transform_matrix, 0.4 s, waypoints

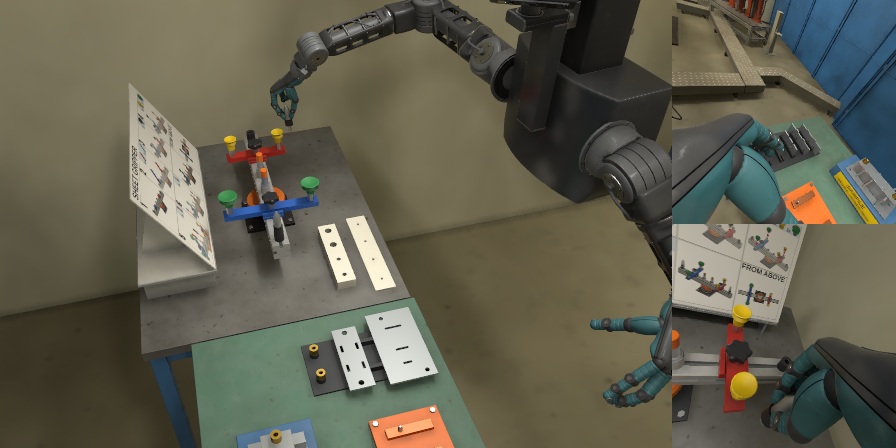R 480 -629 231, -5 11 -99, 76 -64 -11, 9, tips 15 34 123, 24 56 124, 7 60 125, -10 43 56. L 327 542 403, 63 -45 -62, -40 -89 24, 96, tips 15 12 123, 21 -106 124, 4 -106 125, -13 -107 122. Base. Camera 908 959 1202, -26 -71 -65, -93 36 -3
right matrix: 0.647 0.760 -0.054 0.480 0.761 -0.640 0.109 -0.629 0.048 -0.112 -0.993 0.231; gripper: 0.009; thumb: 0.015 0.034 0.123; index: 0.024 0.056 0.124; middle: 0.007 0.060 0.125; ring: -0.010 0.043 0.056
left matrix: 0.661 -0.399 0.635 0.327 -0.098 -0.885 -0.455 0.542 0.744 0.239 -0.624 0.403; gripper: 0.096; thumb: 0.015 0.012 0.123; index: 0.021 -0.106 0.124; middle: 0.004 -0.106 0.125; ring: -0.013 -0.107 0.122
base: 0.000 0.000 0.000

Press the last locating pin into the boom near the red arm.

right matrix: 0.685 0.726 -0.060 0.560 0.726 -0.675 0.129 -0.706 0.053 -0.132 -0.990 0.230; gripper: 0.000; thumb: 0.016 0.053 0.117; index: 0.022 0.049 0.122; middle: 0.005 0.046 0.119
left matrix: 0.661 -0.399 0.635 0.327 -0.098 -0.885 -0.455 0.542 0.744 0.238 -0.625 0.403
base: 0.000 0.000 -0.001
